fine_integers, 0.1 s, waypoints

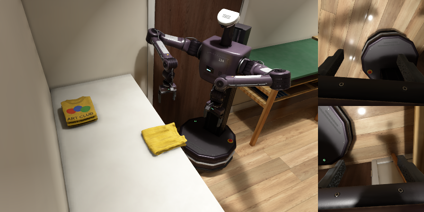R 379 -199 763, 0 0 -100, 87 -49 0, 97. L 365 159 782, -1 -2 -100, -15 -99 2, 100. Base. Camera 1422 605 1753, -60 -50 -62, -66 75 3
37906,-19901,76337,27074,15933,-43,9708,36467,15873,78244,31127,-2312,-64,9963,0,0,0

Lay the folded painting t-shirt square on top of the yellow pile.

38562,-18438,76436,27091,15936,-4,9708,37134,16093,78289,30944,-1398,98,9963,33,-15,1
